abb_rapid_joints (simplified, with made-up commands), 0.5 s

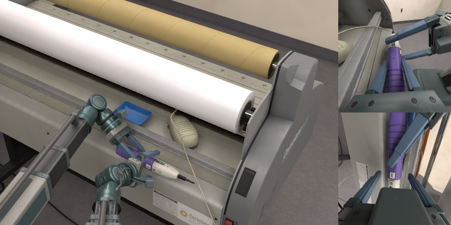R joints -33 10 30 -44 -44 -37, 627 61 52, 86 -3 -51, 51 -1 86, 80. L joints 13 92 122 57 -105 92, 635 107 47, -6 -85 -52, -99 -3 16, 39. Torso joints 541. Camera -238 -508 1145, 66 39 -64, 53 -85 3
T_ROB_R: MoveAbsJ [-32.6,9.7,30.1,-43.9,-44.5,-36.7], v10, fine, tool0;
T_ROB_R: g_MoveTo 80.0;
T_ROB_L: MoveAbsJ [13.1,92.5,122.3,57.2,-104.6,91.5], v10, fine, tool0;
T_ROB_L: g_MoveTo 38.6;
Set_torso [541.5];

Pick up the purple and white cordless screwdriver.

T_ROB_R: MoveAbsJ [-30.6,6.7,26.5,-56.4,-58.7,-19.4], v200, fine, tool0;
T_ROB_L: MoveAbsJ [10.3,73.6,102.9,59.2,-91.3,77.5], v200, fine, tool0;
T_ROB_L: g_MoveTo 0.0;
